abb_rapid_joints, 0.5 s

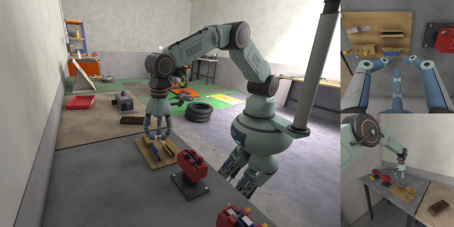R joints -21 42 64 -3 67 -54, 577 224 117, 0 0 -100, 24 97 0, 26, tips 0 -21 147, 18 11 146, -18 10 147. Torso joints 285. Base. Camera 658 754 428, -21 -90 -38, -98 21 4
MoveAbsJ [-21.1,42.0,64.4,-2.7,66.8,-54.1], vmax, fine, tool0;
g_MoveTo 25.8;
Set_thumb [0.0,-20.8,146.5];
Set_index [18.4,11.0,146.4];
Set_middle [-17.7,10.3,146.8];
Set_torso [285.2];
Set_base [0.0,0.0,0.0];

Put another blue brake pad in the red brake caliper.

MoveAbsJ [-19.5,44.3,64.6,-2.9,64.3,-55.7], vmax, fine, tool0;
g_MoveTo 26.1;
Set_thumb [0.0,-21.0,146.6];
Set_index [18.4,11.2,146.4];
Set_middle [-17.9,10.6,146.9];
Set_base [0.0,0.2,0.0];
